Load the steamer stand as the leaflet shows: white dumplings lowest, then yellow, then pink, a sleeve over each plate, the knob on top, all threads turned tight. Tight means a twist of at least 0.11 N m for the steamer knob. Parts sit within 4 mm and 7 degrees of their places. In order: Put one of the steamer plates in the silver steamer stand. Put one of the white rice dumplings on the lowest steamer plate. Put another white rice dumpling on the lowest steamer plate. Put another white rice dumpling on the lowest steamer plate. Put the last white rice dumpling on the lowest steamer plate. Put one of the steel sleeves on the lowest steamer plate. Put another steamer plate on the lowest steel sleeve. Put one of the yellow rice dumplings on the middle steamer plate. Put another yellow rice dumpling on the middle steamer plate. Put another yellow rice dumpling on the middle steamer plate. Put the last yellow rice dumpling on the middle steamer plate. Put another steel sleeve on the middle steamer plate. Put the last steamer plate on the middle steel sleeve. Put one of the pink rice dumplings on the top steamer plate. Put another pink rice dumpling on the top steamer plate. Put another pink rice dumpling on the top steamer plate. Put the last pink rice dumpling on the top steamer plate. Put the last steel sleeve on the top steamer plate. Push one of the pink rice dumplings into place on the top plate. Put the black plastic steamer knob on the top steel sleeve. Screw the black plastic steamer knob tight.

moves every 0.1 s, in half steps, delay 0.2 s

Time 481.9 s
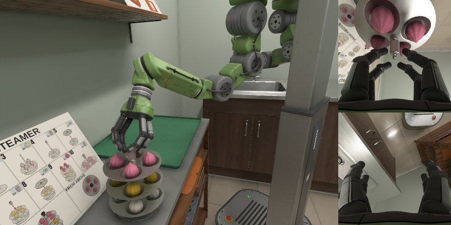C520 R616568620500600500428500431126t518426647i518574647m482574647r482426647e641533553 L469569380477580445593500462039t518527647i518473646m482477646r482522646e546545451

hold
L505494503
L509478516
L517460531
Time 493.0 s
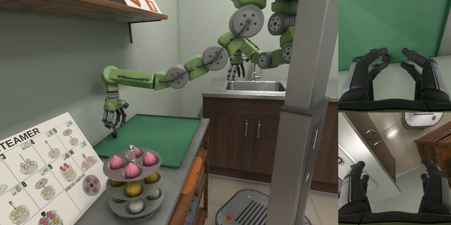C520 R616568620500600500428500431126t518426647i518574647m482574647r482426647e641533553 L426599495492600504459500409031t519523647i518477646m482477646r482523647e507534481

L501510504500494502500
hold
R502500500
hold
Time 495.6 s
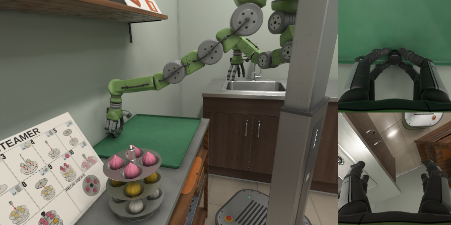C520 R616568620500600500428500431126t518426647i518574647m482574647r482426647e641533553 L421613504480598506470500405018t519515647i518482646m482483647r482516647e507532483

Lt500500499i500505500m500499500r500499500
Lt500496498i500504498m500506498r500495498
Lt500491496i500509496m500513495r500489495
Lt500487495i500514493m500518492r500483492
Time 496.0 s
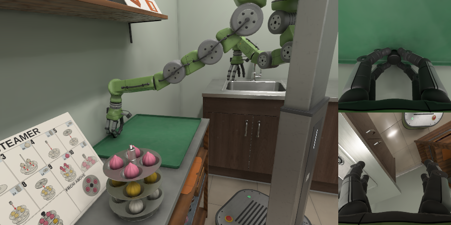C520 R616568620500600500428500431126t518426647i518574647m482574647r482426647e641533553 L421613504480598506470500405013t519514646i518485647m482484647r482513647e507532483

L504492499i500515494
L504470499
L504448499i500515494m500512496r500488495
L505436493500496500500m500512496r500488495
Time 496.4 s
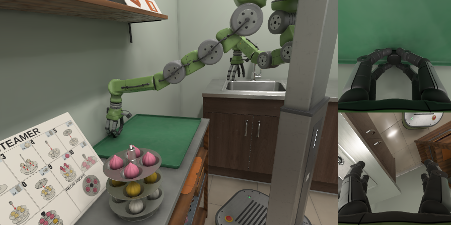C520 R616568620500600500428500431126t518426647i518574647m482574647r482426647e641533553 L421610504480598506470500405009t520510646i518486646m482490644r482509645e508533483

L511434482500488500500
L521436455500466500500
Re498498502 L534442426500444500500e530538476
L542448404500430500500e532536469
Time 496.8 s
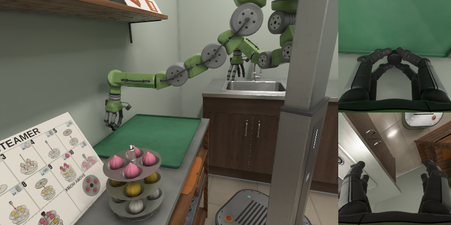C520 R616568620500600500428500431126t518426647i518574647m482574647r482426647e641533553 L423597499479598504482500402009t520510646i518486646m482491645r482508645e512538481

L545452391500422498500e528526466
L544454387500418498500e522514467
L545458389500416498500e516508466
L546458386500414498500e507502466
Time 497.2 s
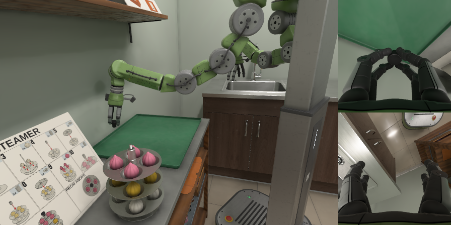C520 R616568620500600500428500431126t518426647i518574647m482574647r482426647e641533553 L431587479479598494530501405009t520510646i518486646m482491645r482509645e519545473

L546458386500414498500
L546458386500416498500
L546458385498416498500
L546460385497416496500
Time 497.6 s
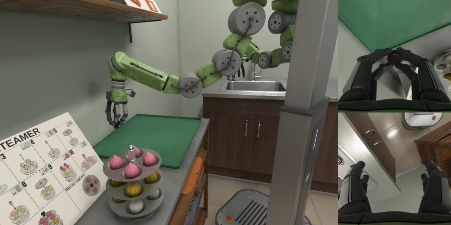C520 R616568620500600500428500431126t518426647i518574647m482574647r482426647e641533553 L441578454487598484581501441009t520510646i518486646m482491645r482508645e521545465

L546458385500416498500
L546458385500414498500
L546458385500414498500
L546458385500414498500
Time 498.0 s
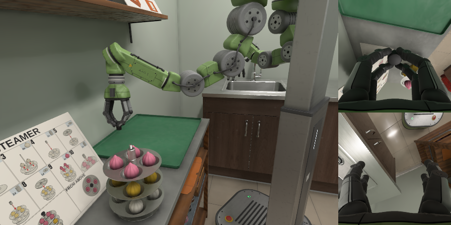C520 R616568620500600500428500431126t518426647i518574647m482574647r482426647e641533553 L451569429499598480600501500009t520510646i518486646m482491645r482508645e520538455

L548460384498414498500
L548462384498412500500
L546464386498412500500
L541474402500420500500
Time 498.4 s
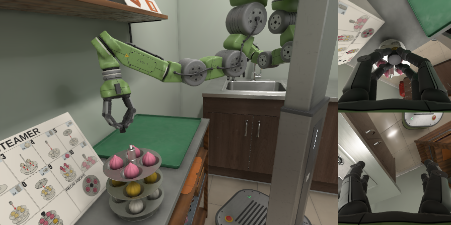C520 R616568620500600500428500431126t518426647i518574647m482574647r482426647e641533553 L462560401514598485573500569009t520510646i518486646m482491645r482508645e520523441

L535486421500434500500
L523500450498458500500
L512510479498480500500
L505508495498492500500
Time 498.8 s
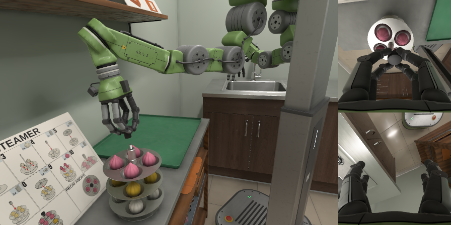C520 R616568620500600500428500431126t518426647i518574647m482574647r482426647e641533553 L469557384520598494533499594009t520510646i518486646m482491645r482508645e519515429

hold
L502498502
hold
hold
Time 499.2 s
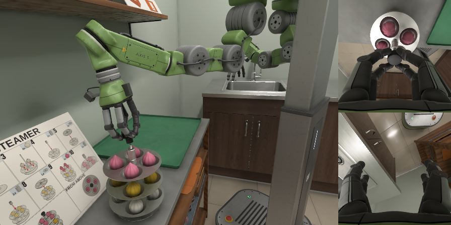C520 R616568620500600500428500431126t518426647i518574647m482574647r482426647e641533553 L469559383520598494528500596009t520511646i518486646m482491645r482508645e519516429

hold
hold
hold
L502502502
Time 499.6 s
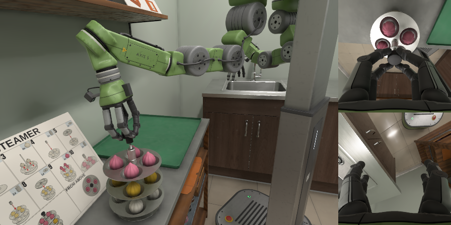C520 R616568620500600500428500431126t518426647i518574647m482574647r482426647e641533553 L470559382520598494528500596009t520511646i518486646m482491645r482508645e519516429

L504506499
L504508499e502502498
L504506499e502500500
L502506502e500504500
L502508502e500506498
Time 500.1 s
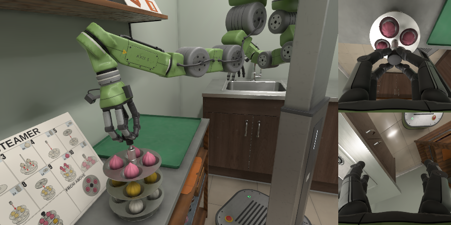C520 R616568620500600500428500431126t518426647i518574647m482574647r482426647e641533553 L470560382520598494528500596009t520511646i518486646m482491645r482508645e519517429

L502506500e500504500
L504504499
hold
L502502500
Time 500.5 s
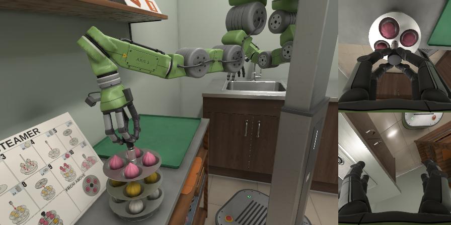C520 R616568620500600500428500431126t518426647i518574647m482574647r482426647e641533553 L470562382520598494528500596008t520510646i518487646m482491645r482509645e519518429

hold
hold
L502498500
hold
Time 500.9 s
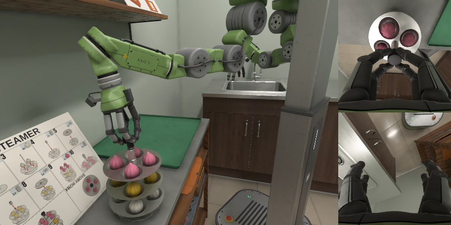C520 R616568620500600500428500431126t518426647i518574647m482574647r482426647e641533553 L470562383520598494528500596008t520510646i518487645m482491645r482509645e519518429

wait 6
Li500513494
Lt499497498i500507497m500505497r500494497
Lt499506500i500497500m500494500r500506500
Lt499512501i500491501m500487501r500513501
Lt499512501i500490501m500486501r500514501
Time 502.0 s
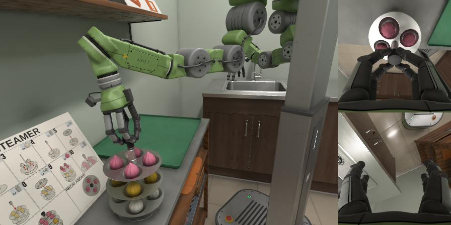C520 R616568620500600500428500431126t518426647i518574647m482574647r482426647e641533553 L470562382520598494528500596009t520511646i518487645m482490645r482509645e519518429

Lt498510501i500491501m500488501r500513501
Lt499503501i500496501m500496501r500505501
Lt499500500i500499500r500501500
L504498499501496504500i500501500r500498500
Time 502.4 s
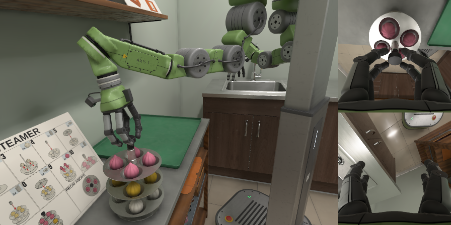C520 R616568620500600500428500431126t518426647i518574647m482574647r482426647e641533553 L469562382520598494528500596032t518524647i518477646m482476646r482524646e519518429

L506498499503484514500m500501500
L510498498504472522500r500499500
L510498498505468525500
L510496498503470526500
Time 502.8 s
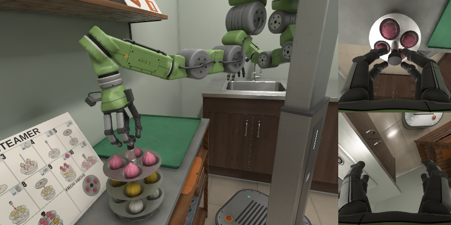C520 R616568620500600500428500431126t518426647i518574647m482574647r482426647e641533553 L470562382514599497520501598030t518523647i518477646m482477647r482523646e522521428

L508496498501482516500
L504498501501494504500
hold
hold
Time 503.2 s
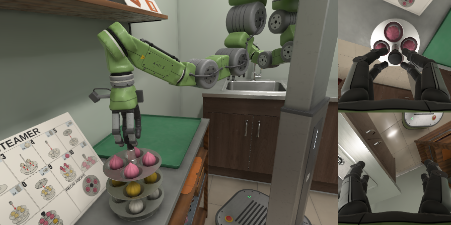C520 R616568620500600500428500431126t518426647i518574647m482574647r482426647e641533553 L470562382499600500502500600030t518523647i518477646m482477647r482523646e526527428

hold
Lm500501500
Lt500495500i500505500m500505500r500495500
hold
